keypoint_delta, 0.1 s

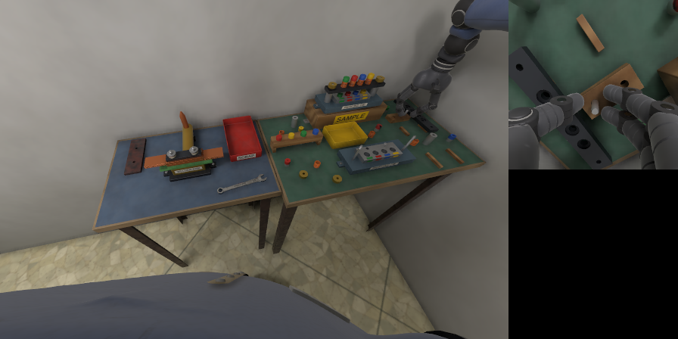R 652 510 683, 1 100 0, -89 1 45, 23, tips 0 -23 176, 15 22 178, -15 22 178. Base. Camera 554, 0 80 60, 100 1 0

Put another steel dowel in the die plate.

R500500500486500507514500493t500515498i500500500m500483493 B500500500
